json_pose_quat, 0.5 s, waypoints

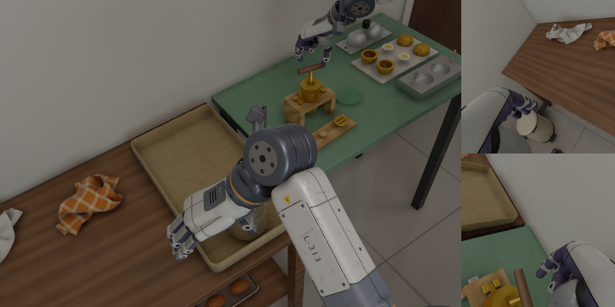R 354 -666 220, 0 0 -100, 86 -51 0, 34, tips 15 13 124, 15 80 125, 6 44 74, -10 40 66, -21 39 60. L 639 -57 370, 0 0 -100, -100 0 0, 96, tips 15 12 123, 21 -106 124, 4 -106 125, -13 -107 122, -28 -104 102. Base. Camera 582 300 965, 3 -66 -75, -99 8 -10
{"right": {"position": [0.354, -0.666, 0.220], "rotation": [0.001, -0.868, -0.497, -0.002], "gripper": 0.034, "thumb": [0.015, 0.013, 0.124], "index": [0.015, 0.080, 0.125], "middle": [0.006, 0.044, 0.074], "ring": [-0.010, 0.040, 0.066], "little": [-0.021, 0.039, 0.060]}, "left": {"position": [0.639, -0.057, 0.370], "rotation": [0.001, 0.707, -0.707, 0.000], "gripper": 0.096, "thumb": [0.015, 0.012, 0.123], "index": [0.021, -0.106, 0.124], "middle": [0.004, -0.106, 0.125], "ring": [-0.013, -0.107, 0.122], "little": [-0.028, -0.104, 0.102]}, "base": [0.000, 0.000, 0.000]}

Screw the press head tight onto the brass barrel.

{"right": {"position": [0.354, -0.667, 0.217], "rotation": [0.002, -0.633, -0.775, 0.002], "thumb": [0.016, 0.014, 0.124], "middle": [0.006, 0.044, 0.075], "ring": [-0.010, 0.041, 0.066]}, "left": {"rotation": [0.001, 0.707, -0.707, 0.001]}}
